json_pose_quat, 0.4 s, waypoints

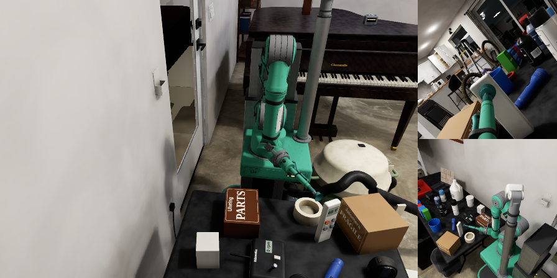R 454 168 899, 84 54 0, 46 -73 -50, 40. Camera 1201 -44 1596, -82 -16 -55, -18 98 -2
{"arm": {"position": [0.454, 0.168, 0.899], "rotation": [0.365, -0.709, -0.017, -0.603], "gripper": 0.040}}

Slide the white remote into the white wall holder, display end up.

{"arm": {"position": [0.482, 0.187, 0.899], "rotation": [0.365, -0.706, -0.013, -0.607], "gripper": 0.000}}
